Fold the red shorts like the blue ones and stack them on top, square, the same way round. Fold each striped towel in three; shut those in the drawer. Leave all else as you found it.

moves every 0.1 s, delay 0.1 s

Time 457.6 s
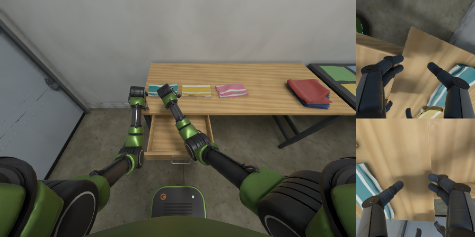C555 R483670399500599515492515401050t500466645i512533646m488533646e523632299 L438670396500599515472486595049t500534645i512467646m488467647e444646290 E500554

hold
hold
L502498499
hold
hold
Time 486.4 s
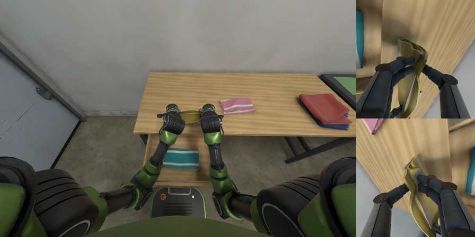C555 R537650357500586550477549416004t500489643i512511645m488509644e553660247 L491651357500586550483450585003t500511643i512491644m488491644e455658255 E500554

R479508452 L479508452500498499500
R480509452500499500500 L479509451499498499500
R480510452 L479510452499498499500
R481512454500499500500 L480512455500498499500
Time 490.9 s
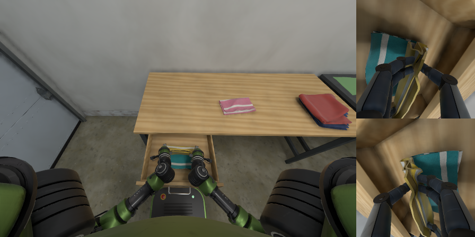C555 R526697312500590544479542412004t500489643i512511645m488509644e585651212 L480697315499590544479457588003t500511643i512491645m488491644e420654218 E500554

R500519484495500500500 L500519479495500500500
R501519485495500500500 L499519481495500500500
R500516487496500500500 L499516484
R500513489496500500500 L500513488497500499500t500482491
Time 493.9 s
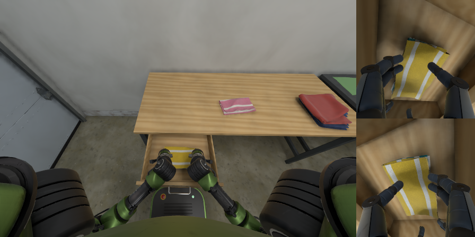C555 R525692303499599514479514403050t500466646i512533647m488533646e580653215 L482692303500599514479486597050t500534646i512467647m488467646e422655220 E500554

R505453547501499499500 L501453547
R505459553501498499500 L502458553
R505463558501497499500 L502463558
R505466560501497499500 L503466560
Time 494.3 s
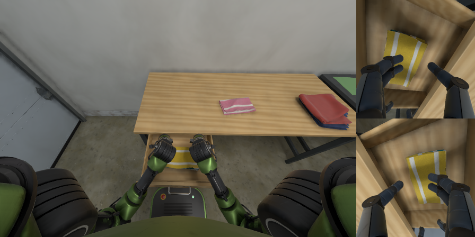C555 R526677319499599515481515403050t500466646i512533647m488533646e566658224 L482677319500599515479486597050t500534646i512467647m488467646e436659229 E500554

R505475561501497499500 L503475559
R504484562 L503484557501499500500
R504491563500498499500 L503491556
R504494563500498500500 L503494555501498500500
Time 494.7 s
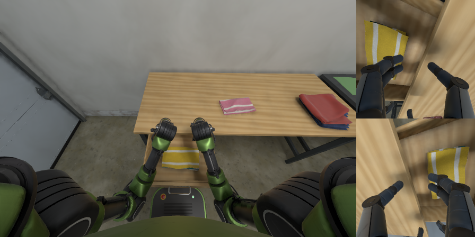C555 R528669339500599515484515402050t500466646i512533647m488533646e554660242 L483670338500599515478486597050t500534646i512467647m488467646e448660246 E500554

R504495563501497500500 L504495556
R504495563 L504495555501498500500
R504495563501498500500 L504495556
R504495562501498499500 L504495555
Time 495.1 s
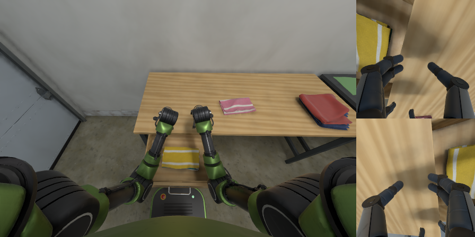C555 R529668360500599515487515402050t500466646i512533647m488533646e549658260 L484668357500599515476486596050t500534646i512467647m488467646e455657261 E500554

R504498559501498499500 L504498551501499500500
R503501554501498500500 L504501547501499499500
R502504551500498500500 L504503545501498499500
R502505549500498500500 L505504544
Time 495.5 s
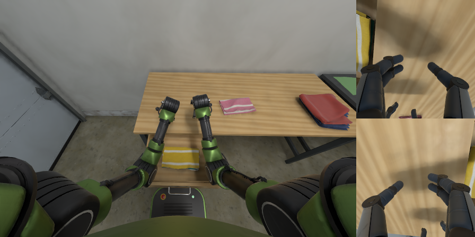C555 R530668380500599515489515402050t500466646i512533647m488533646e546652276 L485668374500599515475486596050t500534646i512467647m488467646e460652275 E500554

R502505549500498500500 L505504544500499500500
R502505547501498500500 L505504541500499500500
R502503533 L503503529
R501501517501499500500
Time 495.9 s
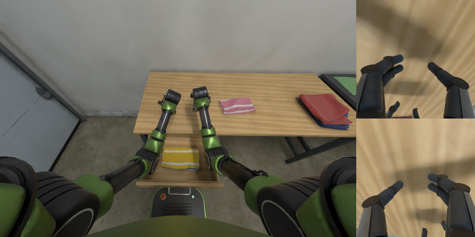C555 R531670396500599514491514401050t500466646i512533647m488533646e545646289 L487670388500599514474486596050t500534646i512467647m488467646e462646286 E500554

hold
hold
hold
hold
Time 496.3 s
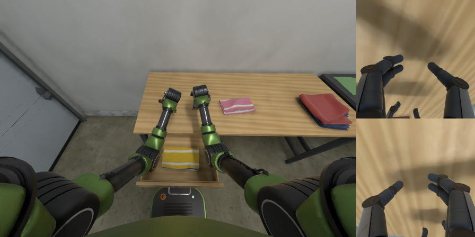C555 R531670399500599515492514401050t500466646i512533647m488533646e545644292 L487670391500599515474486595050t500534646i512467647m488467646e463644289 E500554

B500498500
B500492500
R500499499 B500483500
B500473500
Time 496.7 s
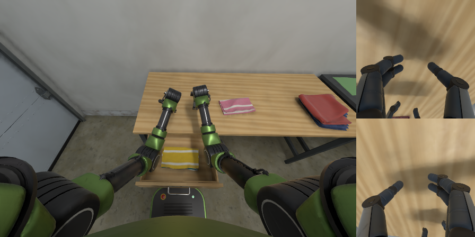C555 R532670399500599515492514401050t500466646i512533647m488533646e545644292 L488670391500599515474486595050t500534646i512467647m488467646e464644288 E500554

B500464500
B499456500
B499449500
B500443499
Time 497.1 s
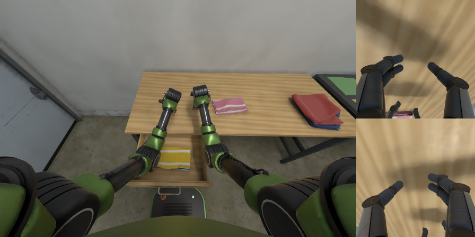C555 R531670399500599515492514401050t500466646i512533647m488533646e543644292 L488670391500599515474486595050t500534646i512467647m488467646e461644288 E500554

B500438499
B499434500
B499431500
B500430500
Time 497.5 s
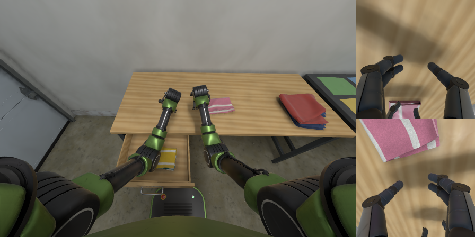C555 R531670399500599514492514401050t500466646i512533647m488533646e542644292 L487670391500599515474486595050t500534646i512467647m488467646e460644288 E500554

B500430499
B499431499
B499433500
B500437500
